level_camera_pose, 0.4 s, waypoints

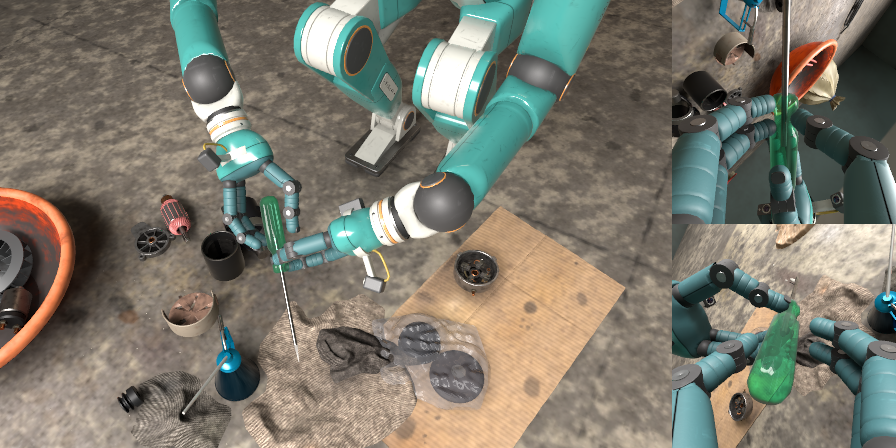R -110 571 452, 38 58 -72, -85 53 -1, 43, tips 0 -31 145, 12 29 146, -12 30 146. L -92 586 415, -88 48 1, -40 -74 -54, 11, tips 0 14 144, 12 -15 145, -12 -14 146. Camera 846, -3 78 63, 100 4 0
R473643363538558428415553499043t500500500i500500500m500500500 L477647354412548501460426446011t500500500i500500500m500500500

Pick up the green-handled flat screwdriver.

R473643363538558428415553499044m500499500 L478647355416554499461438432000t500484493i500516493m500513495
